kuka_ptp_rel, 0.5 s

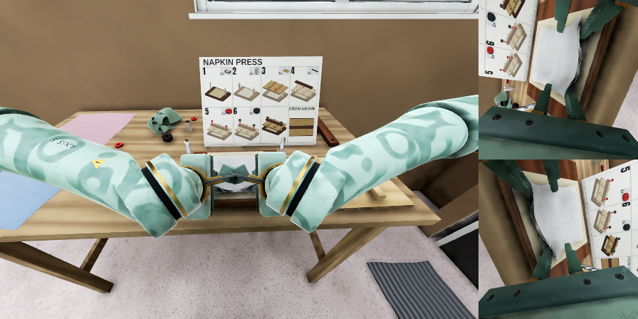R joints 123 28 -100 138 85 -107 55, 505 -61 63, 70 11 -71, 71 -2 70, 26. L joints 123 27 -100 136 83 -103 52, 506 47 63, 69 -16 -71, -72 1 -70, 27. Torso joints 144. Base. Head -3 41. Camera 246 -4 361, 75 -4 -66, -5 -100 0

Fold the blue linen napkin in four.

R: PTP_REL {A1 5.88, A2 3.69, A3 8.37, A4 -6.04, A5 25.88, A6 6.60, A7 -13.75}
R: GRIP(29.4)
L: PTP_REL {A1 6.65, A2 2.46, A3 7.59, A4 -6.49, A5 27.47, A6 5.44, A7 -12.52}
L: GRIP(31.3)
